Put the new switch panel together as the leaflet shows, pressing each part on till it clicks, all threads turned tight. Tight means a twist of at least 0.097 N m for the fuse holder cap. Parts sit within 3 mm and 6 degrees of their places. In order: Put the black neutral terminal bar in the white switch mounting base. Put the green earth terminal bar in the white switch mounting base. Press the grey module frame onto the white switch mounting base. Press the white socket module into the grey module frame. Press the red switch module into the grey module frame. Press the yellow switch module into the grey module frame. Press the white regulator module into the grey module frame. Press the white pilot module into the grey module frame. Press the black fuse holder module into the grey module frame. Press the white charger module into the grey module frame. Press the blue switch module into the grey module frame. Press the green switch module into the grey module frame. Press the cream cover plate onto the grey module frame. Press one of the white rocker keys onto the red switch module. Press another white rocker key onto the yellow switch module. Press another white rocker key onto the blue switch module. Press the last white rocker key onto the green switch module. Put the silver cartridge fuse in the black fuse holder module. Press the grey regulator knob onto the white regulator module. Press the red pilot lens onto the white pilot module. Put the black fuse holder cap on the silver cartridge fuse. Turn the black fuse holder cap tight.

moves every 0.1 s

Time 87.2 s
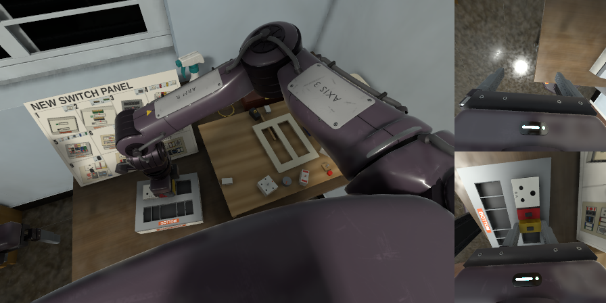C560 R453661305501600500484500599043e517559320 L375648259500600500594500534110e372553191 E480560

R500500499500500501500
R501500498
R503500498
R502501499
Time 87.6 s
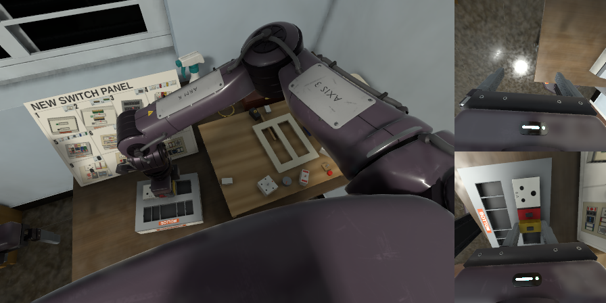C560 R453662304500600500484500599043e517559320 L375648259500600500594500534110e372553191 E480560

R501503500
R501507500
R501510500
R501512500
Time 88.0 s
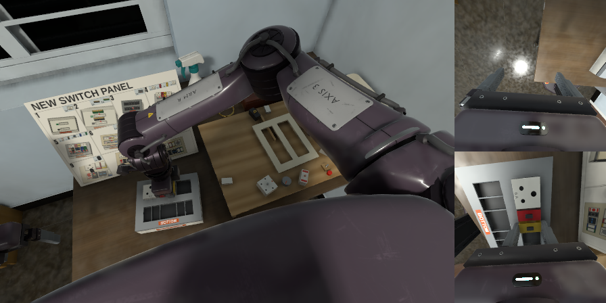C560 R452664305500600500483500599043e516560320 L375648260500600500594500534110e372553191 E480560

R501514500
R501511500
R501510500
R501506500
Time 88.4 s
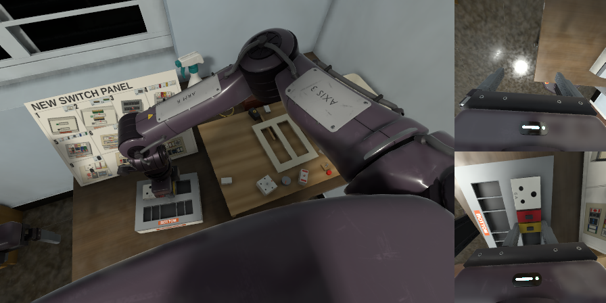C560 R452664305500600500483500599043e516561320 L374648260500600500594500534110e371553192 E480560

R501502500
R501501500
hold
hold
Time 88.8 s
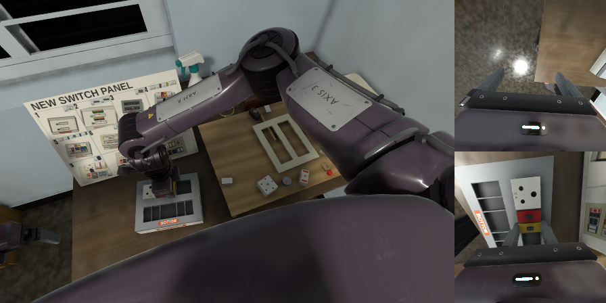C560 R453664304500600500483500599043e516561320 L375648259500600500594500534110e372553191 E480560

hold
R501500500500500500510
R501499500500500500507
hold
hold
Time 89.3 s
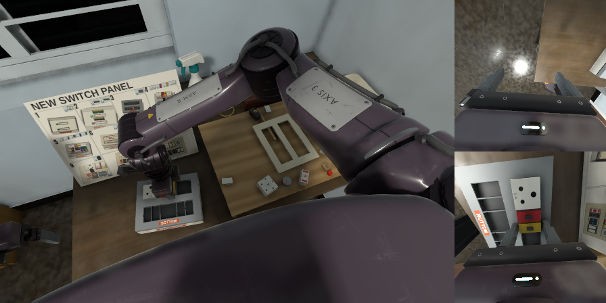C560 R453664304500600500483500599053e517561319 L375648259500600500594500534110e372553191 E480560

hold
hold
hold
hold
R503488499500500500506
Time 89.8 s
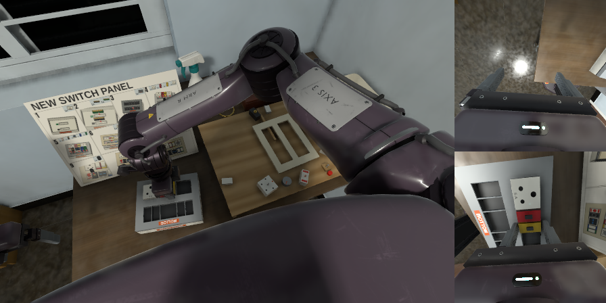C560 R453664304500600500483500599050e517561320 L375648259500600500594500534110e372553191 E480560

R506477499
R519473500500504500500e517483509
R535475500500510500500e530484513
R548484500500517501500
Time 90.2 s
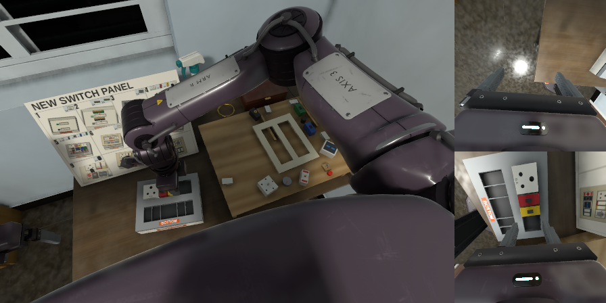C560 R461653305500600500491500600057e526554324 L375648259500600500594500534110e372553191 E480560

R557493500500523500500
R560498500500527500500
R560500500500530500500e556503503
R561500500499531499500e557501498
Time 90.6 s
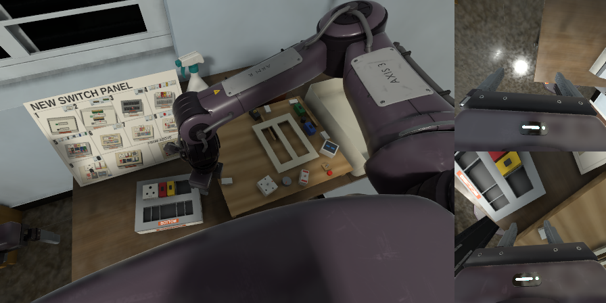C560 R486652305499600501531500595056e550555327 L375648259500600500594500534110e372553190 E480560

R561500500499531499500e561500493
R560500500500531500500e562500486
R559500500500528500500e562498480
R554501500500523500500e558497476
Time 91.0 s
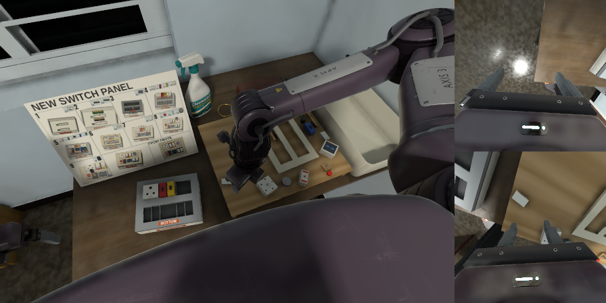C560 R512652305500600500570500571056e579554321 L374648259500600500594500534110e371553190 E480560

R546501500500517500500
R534503500500511499500
R522505499500506499500
R511503500
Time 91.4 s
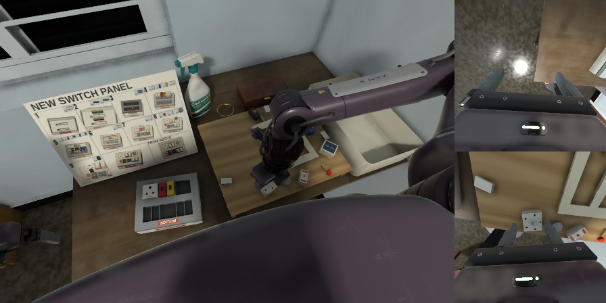C560 R527653305500600500582500557056e594554312 L374648259500600500594500534110e371553191 E480560

hold
hold
hold
hold
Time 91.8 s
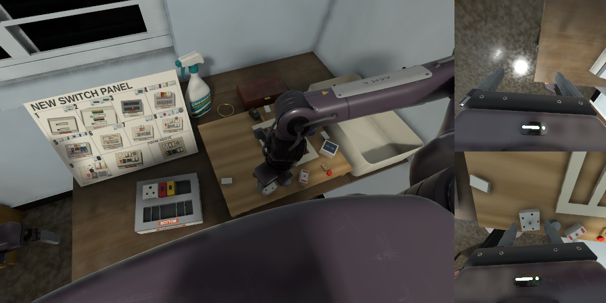C560 R528653305500600500583500556056e596554311 L374648259500600500594500534110e371553191 E480560

R501502500
R500504500
R500509499
R501513499
